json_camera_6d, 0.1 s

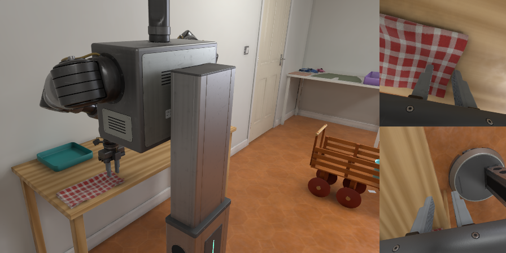R -100 48 1342, -6 95 31, 78 24 -57, 30. L -351 209 1265, -3 93 35, 62 -26 74, 32. Base. Camera 692, 3 -93 -36
{"right": {"position": [-0.100, 0.048, 1.342], "rotation": [0.620, -0.205, 0.758, 0.782, 0.240, -0.575], "gripper": 0.030}, "left": {"position": [-0.351, 0.209, 1.265], "rotation": [-0.783, -0.244, 0.573, 0.622, -0.258, 0.740], "gripper": 0.032}, "base": [0.000, 0.000, 0.000]}

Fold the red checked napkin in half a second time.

{"right": {"position": [-0.100, 0.048, 1.342], "rotation": [0.620, -0.205, 0.757, 0.782, 0.240, -0.575], "gripper": 0.030}, "left": {"position": [-0.352, 0.214, 1.267], "rotation": [-0.780, -0.246, 0.575, 0.625, -0.261, 0.736], "gripper": 0.032}, "base": [0.000, 0.000, 0.000]}
